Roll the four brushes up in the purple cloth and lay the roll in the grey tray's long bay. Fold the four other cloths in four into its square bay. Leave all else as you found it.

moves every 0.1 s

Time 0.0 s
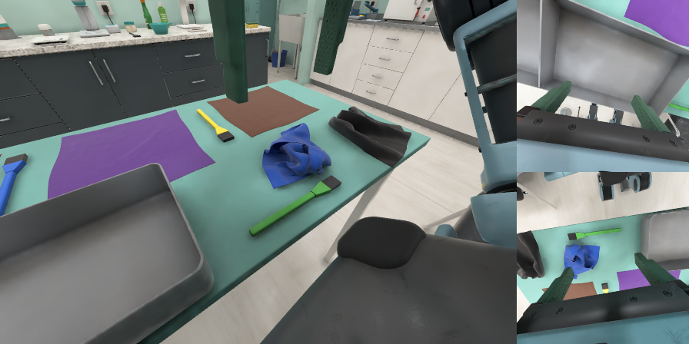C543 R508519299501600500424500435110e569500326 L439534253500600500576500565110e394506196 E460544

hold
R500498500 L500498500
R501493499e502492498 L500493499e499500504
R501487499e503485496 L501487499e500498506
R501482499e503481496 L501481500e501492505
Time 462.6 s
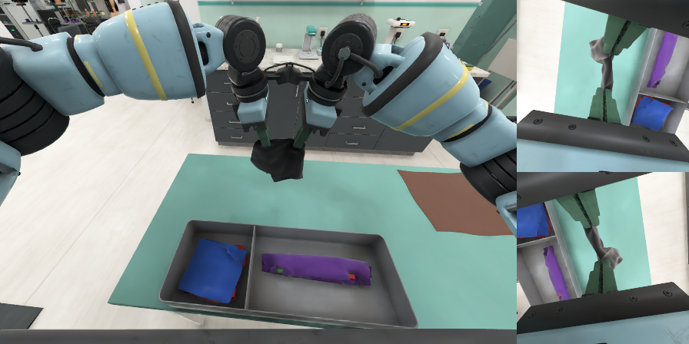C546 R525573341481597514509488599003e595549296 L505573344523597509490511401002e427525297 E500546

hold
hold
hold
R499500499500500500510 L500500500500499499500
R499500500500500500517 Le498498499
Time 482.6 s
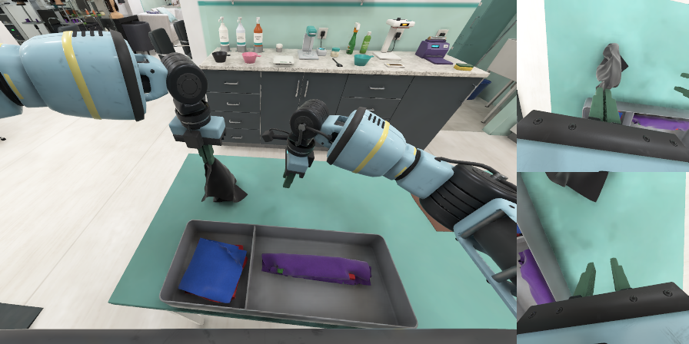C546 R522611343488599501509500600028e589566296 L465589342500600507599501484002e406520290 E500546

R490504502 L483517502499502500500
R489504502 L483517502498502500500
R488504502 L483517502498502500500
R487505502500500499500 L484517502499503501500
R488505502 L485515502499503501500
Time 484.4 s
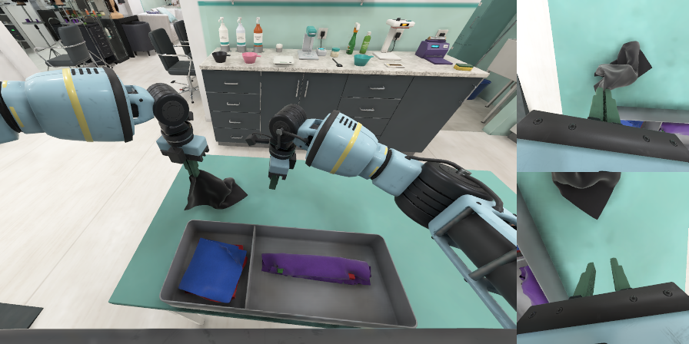C546 R512614345490599501510500600028e579567299 L452602343500600503597501477002e398528289 E500546

R491501500499508500500 L497501500499505500500
R487502500499512500500 L496502500500507500500
R484503500498514500500 L495502500501508500500
R482504500498515499500 L495502501500509500500
R481506501498516499500 L494502501500510500500
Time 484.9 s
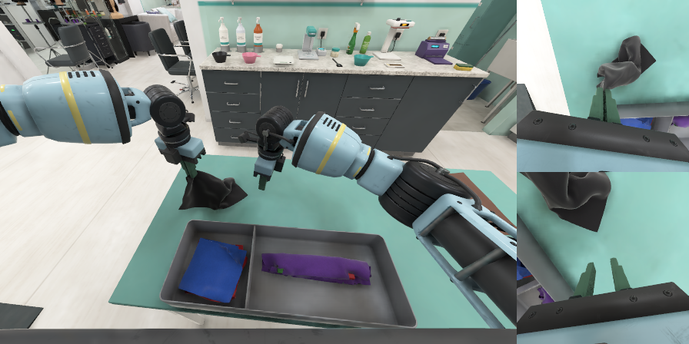C546 R504616345491600500533503594028e572568300 L449603344500600503593501463002e397529288 E500546

R481507501499516499500 L494502501500510500500
R481507501499516499500 L495502500500511501500
R481507501499516498500 L495502500500511501500
R481509501499516498500 L495503500500511500500
R480511500500515498500 L495503501500512500500e497500498
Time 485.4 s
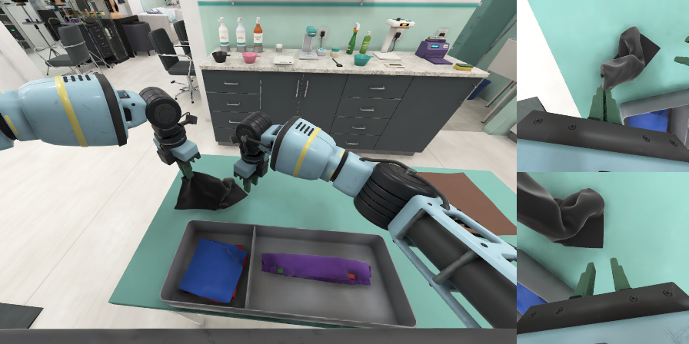C546 R494620345494600500560503580028e560568300 L446605344500600503583501445002e395531288 E500546

R480513500500515497500 L495503501500512501500
R482512501499514497500 L496502501501511501500
R485511501499512498500 L496503500501510500500
R488509500500509498500 L497502500500508500500
R492507500500506498500 L498501500500505500500
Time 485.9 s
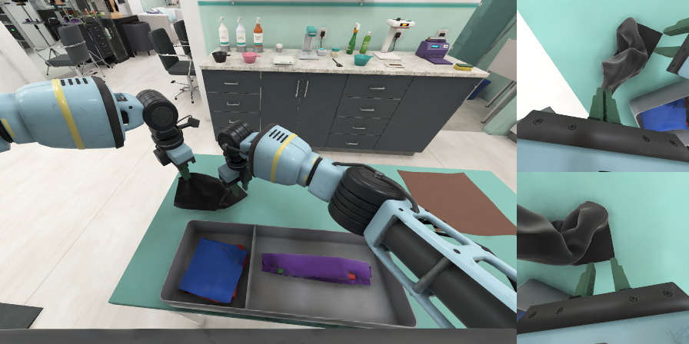C546 R485626345499600500576501565028e547569298 L444606344500600503572502431002e394532287 E500546

R496504500
R499501500 L500500500500501500500
hold
hold
R500501500500500500497
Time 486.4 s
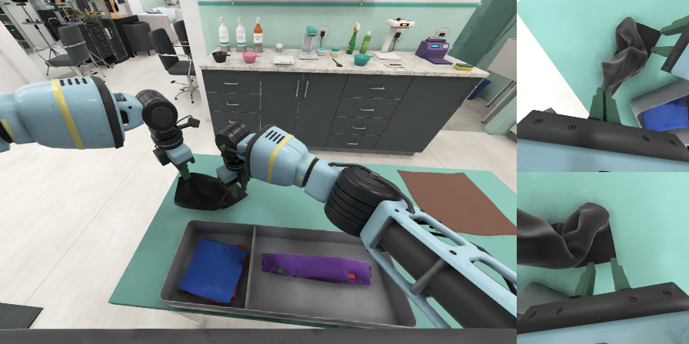C546 R485627345500600500577500564028e545569297 L444606344500600503571502430002e393532287 E500546

R500506501
R500511501
R500513501
R500512502
R500507501
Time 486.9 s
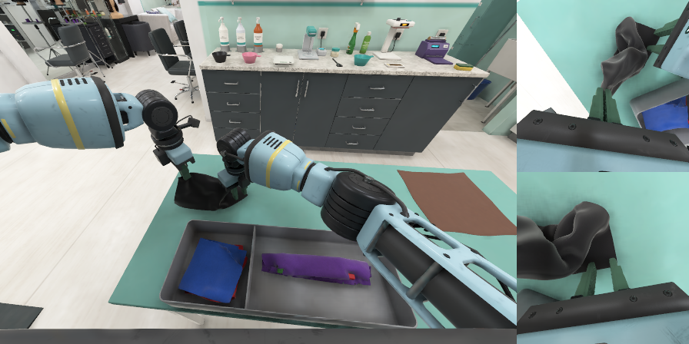C546 R485632346500600500577500564025e543571296 L444606344500600503571502430002e393532287 E500546

hold
R500500500
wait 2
R500502500
R500503500
R499504500
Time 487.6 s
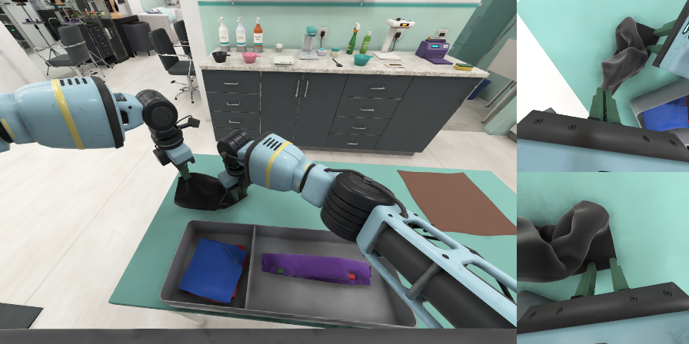C546 R485633346500600500577500564025e543571296 L444606344500600503571502430002e393532287 E500546

R499504500
R500504500
R501504500500501500497
R501503500500501500496
hold
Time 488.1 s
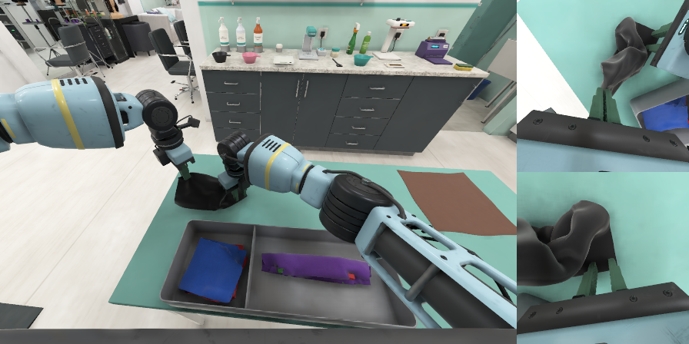C546 R485634346500600500577500563021e542572296 L444606344500600503571502430002e393532287 E500546

hold
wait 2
R500503500500500500503
hold
R501504500500500499497
hold
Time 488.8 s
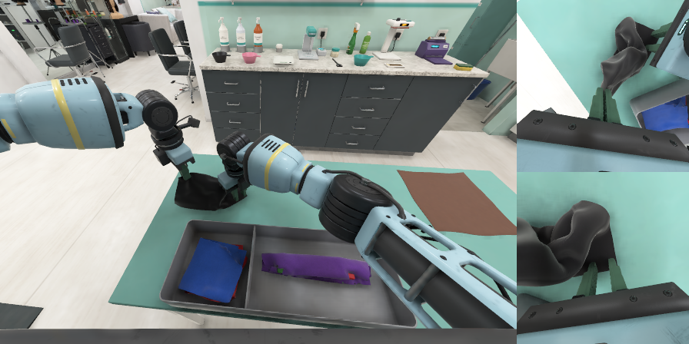C546 R485634346500600501577500564021e542572296 L444606344500600503571502430002e393532287 E500546

R501503500500500500497
hold
R501504500499500500497
hold
R501504500500500500497
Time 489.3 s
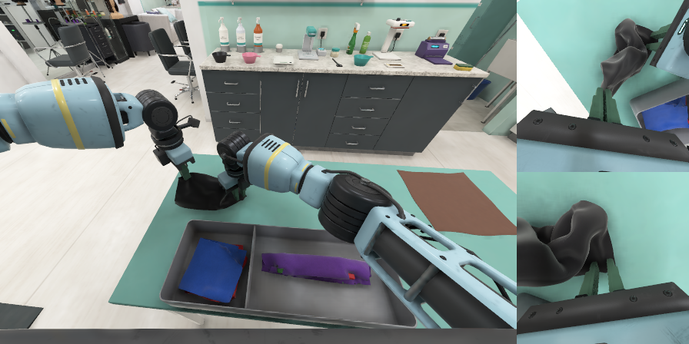C546 R485634346500600500577500564014e542572296 L444606344500600503571502430002e393532287 E500546

hold
hold
hold
R501504500500500499497
hold
